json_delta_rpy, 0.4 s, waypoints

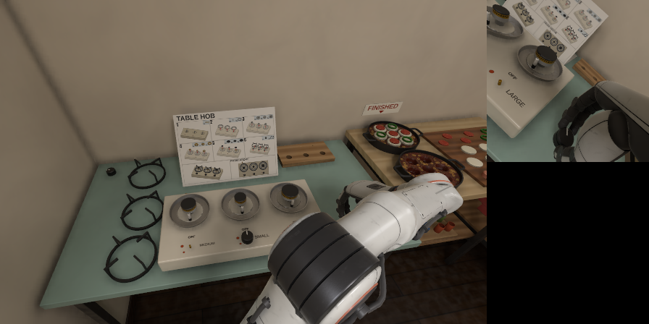R 386 -464 96, 0 -1 -100, 99 14 -1, 29, tips 21 42 177, 34 91 178, 8 92 177, -14 58 81, -31 58 74. Base. Camera 9 -21 762, 73 -15 -67, -21 -98 0

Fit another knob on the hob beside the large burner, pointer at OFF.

{"arm": {"position": {"x": -2.7, "y": 83.8, "z": 26.1}, "rotation": {"roll": 0.0, "pitch": -0.1, "yaw": -15.2}, "grip": 0.10, "thumb": {"thumb_x": 1.9, "thumb_y": 12.9, "thumb_z": -3.0}, "index": {"index_x": -1.3, "index_y": -7.5, "index_z": -2.0}, "middle": {"middle_x": 0.3, "middle_y": -4.2, "middle_z": -1.4}, "ring": {"ring_x": -0.3, "ring_y": 2.6, "ring_z": -1.8}, "little": {"little_x": 0.8, "little_y": -0.2, "little_z": 0.0}}, "base": {"forward": 0.0, "left": 0.5, "turn_left": 0.0}}
